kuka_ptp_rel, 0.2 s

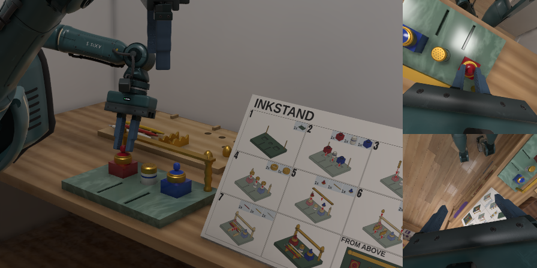R joints 147 33 -105 103 -41 98 -114, 332 -117 401, 0 0 -100, 0 100 0, 110. L joints 71 87 -79 118 -73 84 -96, 307 340 89, -21 -31 -93, -83 56 0, 21. Torso joints 376. Base. Camera 213 -1132 613, 17 93 -32, 98 -17 3

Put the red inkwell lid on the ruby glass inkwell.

L: PTP_REL {A1 -0.01, A2 -0.03, A3 0.00, A4 -0.05, A5 0.03, A6 0.03, A7 0.00}
L: GRIP(28.2)
